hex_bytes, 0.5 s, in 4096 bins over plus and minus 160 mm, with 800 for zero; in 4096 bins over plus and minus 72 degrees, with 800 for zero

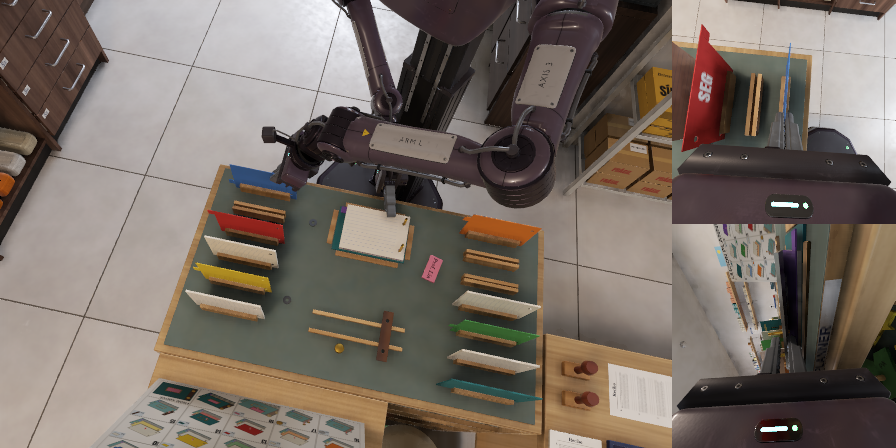R 182 950 450, 2 8 -100, 2 100 8, 10. L -79 882 501, -49 87 10, 19 0 98, 1. Base. Camera 988, 5 91 40, 100 -6 0

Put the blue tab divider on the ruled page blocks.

8D377C619800800800E90952801512800800800FFB800800800
